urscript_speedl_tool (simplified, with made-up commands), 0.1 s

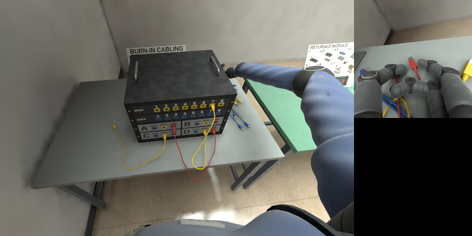R 285 750 1072, -38 65 67, 92 32 21, 2, tips 0 -27 169, 15 20 178, -15 -25 119. Base. Head -7 49. Camera 1563, 0 76 65, 100 0 0

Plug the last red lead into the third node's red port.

speedl(in_tool([0.000, 0.000, 0.000, 0.00, 0.00, 0.00]), a=5)
rq_move(255)
set_thumb([0.000, 0.037, -0.006])
set_index([0.000, -0.109, -0.045])
set_middle([0.000, 0.000, 0.000])
set_base([0.000, 0.000, 0.00])
set_head([0.00, 0.00])
